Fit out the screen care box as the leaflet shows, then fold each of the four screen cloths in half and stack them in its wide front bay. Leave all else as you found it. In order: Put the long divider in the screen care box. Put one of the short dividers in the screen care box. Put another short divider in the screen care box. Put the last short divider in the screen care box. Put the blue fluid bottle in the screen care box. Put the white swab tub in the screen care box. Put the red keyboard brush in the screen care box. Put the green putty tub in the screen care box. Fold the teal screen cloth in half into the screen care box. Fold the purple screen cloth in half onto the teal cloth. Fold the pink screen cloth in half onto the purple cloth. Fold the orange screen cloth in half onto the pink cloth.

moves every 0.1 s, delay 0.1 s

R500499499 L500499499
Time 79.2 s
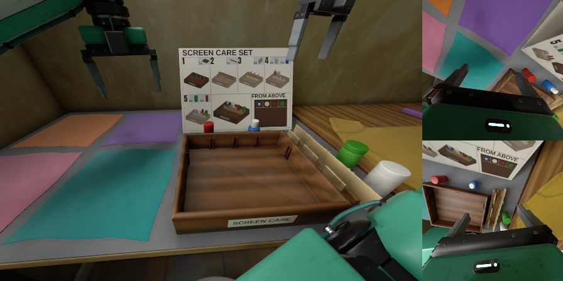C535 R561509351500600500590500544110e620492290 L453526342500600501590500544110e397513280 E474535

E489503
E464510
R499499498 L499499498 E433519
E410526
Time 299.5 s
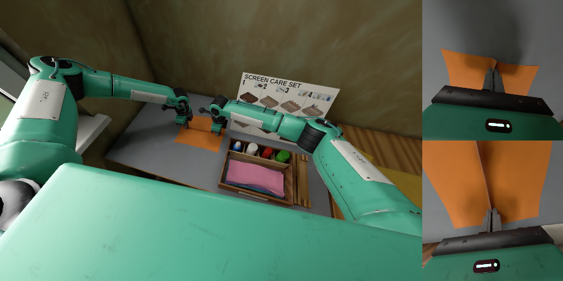C558 R511663365500600500528500596002e588594313 L466662378501600500528500596002e395560339 E512557

R501484499e501490504 L501484499e501491501
R501484499 L501484499
R501481499 L501481499
R501477499 L500477499
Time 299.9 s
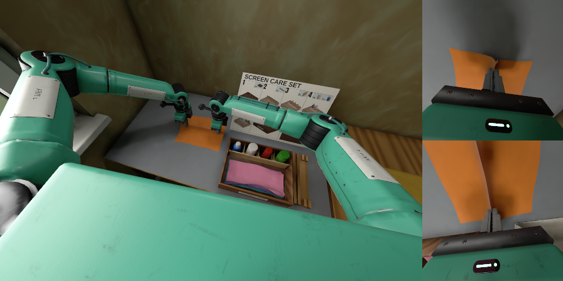C558 R511657365500600500528500596002e589591315 L466657378501600500528500596002e394557339 E512557

R501474499 L500474499
R500473498 L500473499
R501474499 L501474499500500501500
R501475499 L501475499
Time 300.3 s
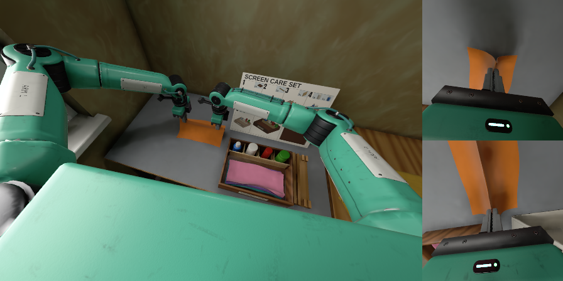C558 R511645365500600500528500596002e590585316 L466645378501600500528499596002e391551337 E512557

R501474499 L501474499
R501474499 L500474499e498488498
R501474499 L500474499e499486498
R501474498e500486504 L501474498
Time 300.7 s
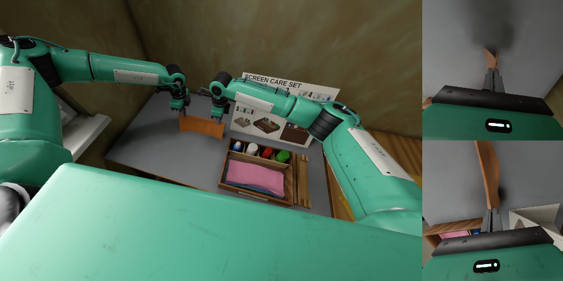C558 R511635365500600500528500596002e591581317 L466634378500600500528500596002e390545336 E512557

R501474493e502486503 L501474493
R501474487 L500474487
R501475484 L500475484
R500474484 L500474484
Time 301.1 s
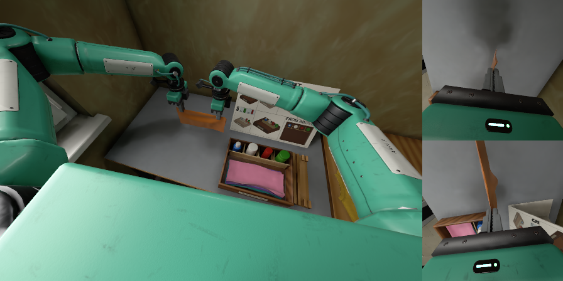C558 R511624362500600500528500596002e594575318 L466623375500600500528499596002e387540333 E512557

R500474484 L500475485
R501477486 L500476486
R501486491499499500500 L501485491
R501495496 L501494496
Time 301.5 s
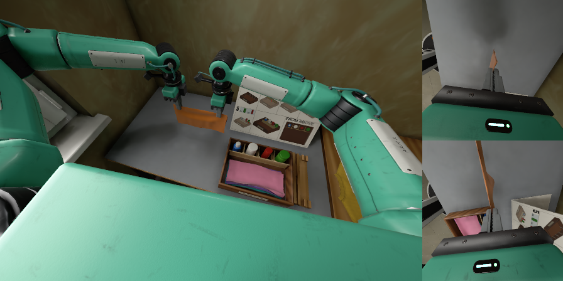C558 R511614356500600500528500596002e595572318 L466613369500600501528499596002e384537331 E512557

hold
hold
R501499498
hold
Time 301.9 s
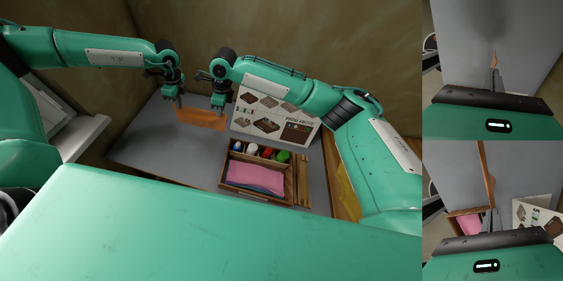C558 R511613356500600499527501596002e595572318 L466613369500600500528500596002e384537330 E512557

L501499498
L501499498
hold
hold
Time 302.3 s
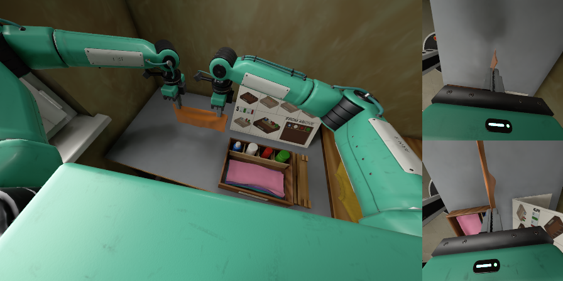C558 R511613356500600500527501596002e595572318 L466613368500600500528500596002e384537331 E512557

hold
hold
hold
hold
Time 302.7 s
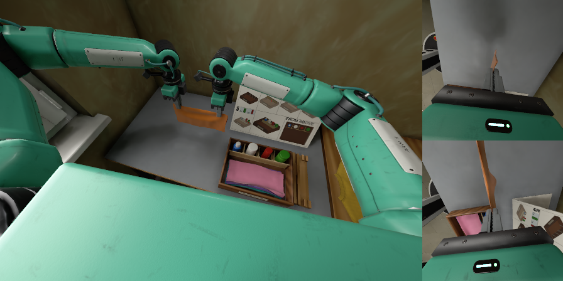C558 R511613356500600500527501596002e595572318 L466613368500600500528500596002e384537331 E512557

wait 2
R505497482 L505497481
R510495464 L510495464
R513493456 L512493457e499494498
R512493457e519497493 L511492457e501493499
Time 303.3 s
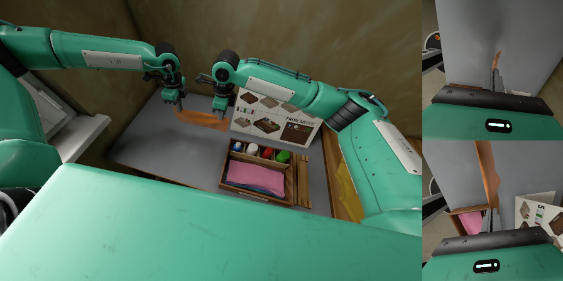C558 R513612346500600500527500596002e601573316 L469612359500600501528499596002e383535329 E512557

R511494458e520485494 L511494458e501493500
R513495460e520483493 L513495461
R524496470 L524496470
R537499480 L536498480
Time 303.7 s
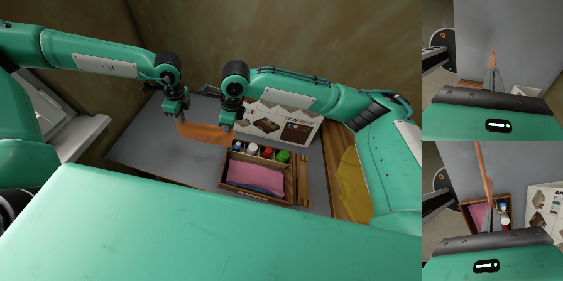C558 R518610331500600500527500596002e608568314 L473610344500600501528499596002e384533330 E512557

R544500486 L543500486
R544500487 L544499488
R542499486500500499500 L542499487e544496519
R541498485 L540499486e544495516
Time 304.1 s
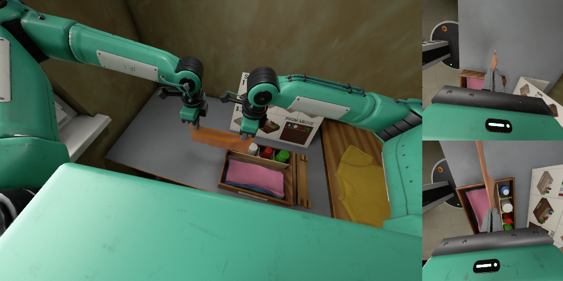C558 R536610324499600500527500596002e627568300 L492610336500600500528500596002e405530341 E512557

R541499486 L540499486e544497514
R541499487 L541499487e544500512
R542499487 L542499487e545500510
R542499486 L542499487e546499507
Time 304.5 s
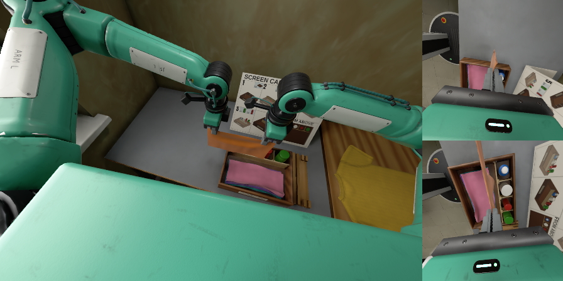C558 R554610318500600500527500596002e643567284 L510610330500600500528500596002e425529346 E512557

R541499486 L541499487
R539500487 L539500488
R529502493 L529502493
R519505498 L519505499
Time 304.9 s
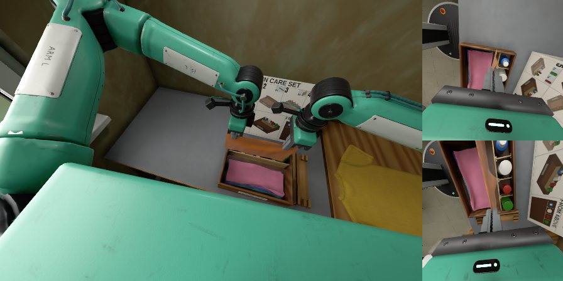C558 R571610313499600500527500596002e652566267 L527610325499600500528500596002e442529348 E512557

R514506502 L513506503
R512506502 L511507503
R508509501 L507509502
R503513501e500503498 L503512501
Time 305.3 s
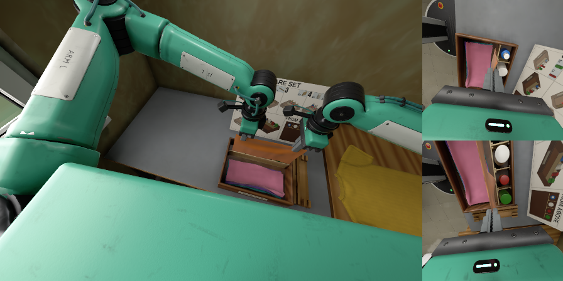C558 R578613313500600500527500596002e655566262 L533613326500600500528500596002e447532348 E512557

R500514502e500503500 L500514502
R499513502 L499515503
R499514501 L499514502
R499514501 L499514501
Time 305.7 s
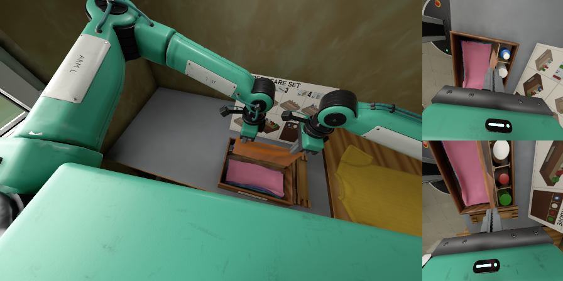C558 R578620314500600500527500596002e655568262 L534619327500600500528500596002e449536349 E512557

R500514501 L499514500
R500512501 L499513500
R499507500 L499507500
hold
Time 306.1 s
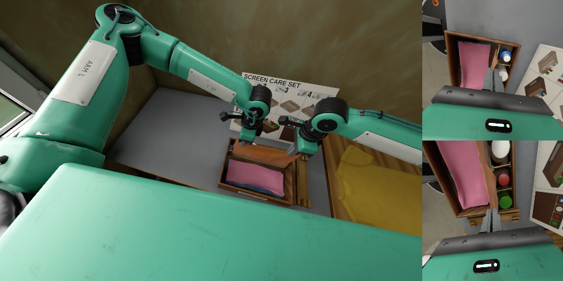C558 R579626315500600500527500596002e654571262 L534625328500600500528500596002e449539349 E512557

R499499499
hold
hold
hold
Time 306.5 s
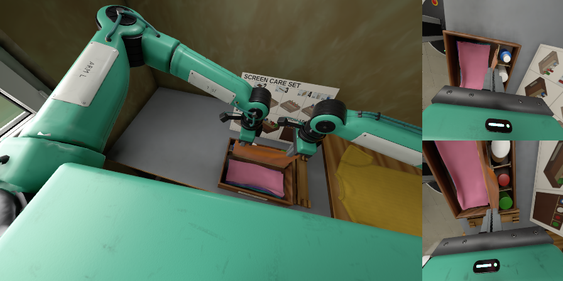C558 R579626315500600500527500596002e654571262 L534625328500600500528500596002e449539349 E512557

L498500500
L497500500
hold
hold
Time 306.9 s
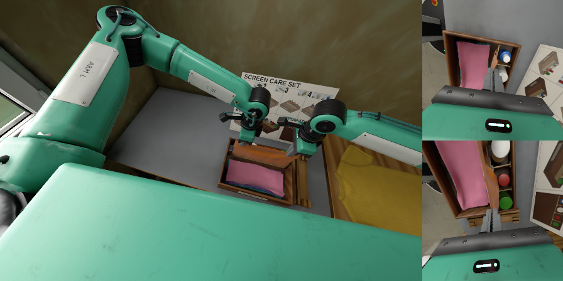C558 R579626315500600500527500596002e654571262 L534626328500600500528500596002e449539349 E512557

hold
hold
hold
hold
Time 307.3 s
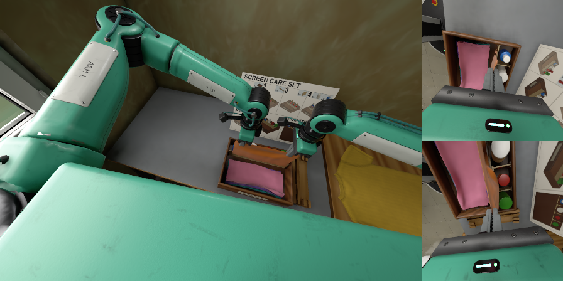C558 R579626315500600500527500596002e654571262 L534626328500600500528500596002e449539349 E512557

hold
hold
hold
hold
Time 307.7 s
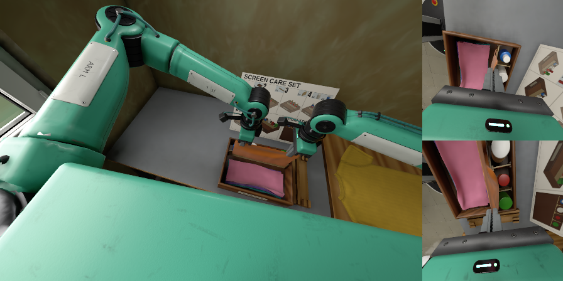C558 R579626315500600500527500596002e654571262 L534626328500600500528500596002e449539349 E512557

hold
hold
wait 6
R499503498 L497503499
R499507497 L497507498
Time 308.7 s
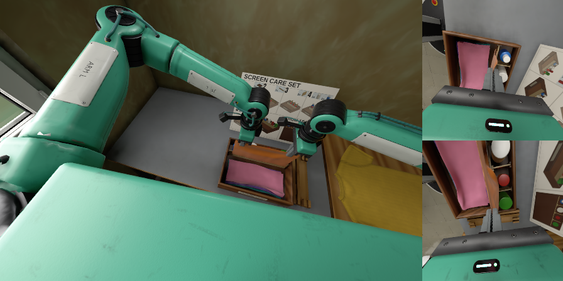C558 R579626315500600500527500596002e654571262 L534626328500600500528500596002e449539349 E512557

R499509497 L498510497
R499509497 L498509497e504503500
R499508495 L497508495
R498507493 L496506493
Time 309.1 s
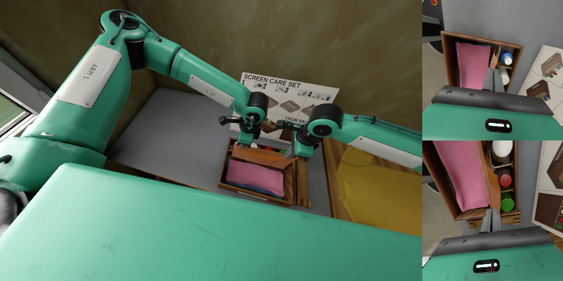C558 R578630314500600500527500596002e654573261 L533630327500600500528500596002e450541349 E512557

R497506492 L496507492
R497506491 L496507492
R497508489 L496508490
R497510487 L495509488
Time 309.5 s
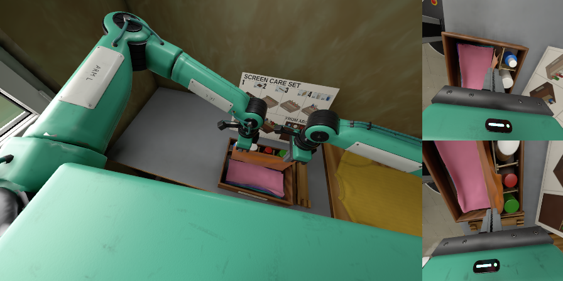C558 R577633311500600500527500596002e654574260 L532633324500600500528500596002e451543350 E512557

R496511486 L495510487
R496511486 L494511487
R496512486 L494512486
R496512486 L494512486
